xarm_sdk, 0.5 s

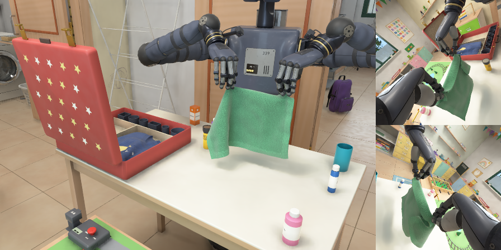R 523 -15 280, 16 14 -98, 73 65 21, 0, tips 18 39 124, 21 52 126, 6 53 126, -13 47 122, -28 49 109. L 524 151 280, 13 -17 -98, -60 77 -21, 0, tips 14 -39 125, 21 -52 126, 7 -53 126, -13 -47 121, -28 -49 110. Base. Camera 1435 230 533, -85 -36 -38, -39 92 0
right.set_servo_cartesian([522.9, -15.1, 279.9, 167.8, -0.1, 131.3])
right.set_gripper_position(0)
right.move_thumb(17.9, 38.6, 124.4)
right.move_index(21.1, 52.3, 126.1)
right.move_middle(5.8, 52.6, 125.7)
right.move_ring(-12.7, 47.3, 121.8)
right.move_little(-27.8, 49.1, 109.3)
left.set_servo_cartesian([523.8, 151.4, 279.7, -167.6, 0.1, -142.0])
left.set_gripper_position(0)
left.move_thumb(13.7, -38.6, 124.7)
left.move_index(21.0, -52.0, 126.1)
left.move_middle(6.9, -53.3, 126.4)
left.move_ring(-12.6, -46.9, 121.1)
left.move_little(-27.7, -49.2, 109.6)
base.move(0.0, 0.0, 0.0)

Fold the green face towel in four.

right.set_servo_cartesian([523.0, -15.1, 272.8, 167.8, -0.1, 131.5])
right.move_thumb(20.1, 76.3, 103.2)
right.move_index(18.9, 29.3, 114.8)
right.move_middle(5.2, 41.3, 119.6)
right.move_ring(-12.7, 47.5, 121.8)
right.move_little(-27.7, 49.3, 109.3)
left.set_servo_cartesian([523.9, 151.5, 272.5, -167.9, 0.2, -142.2])
left.move_thumb(20.5, -78.1, 102.4)
left.move_index(18.9, -27.7, 114.3)
left.move_middle(5.2, -39.8, 119.4)
left.move_ring(-12.7, -46.9, 121.1)
left.move_little(-27.6, -49.2, 109.5)
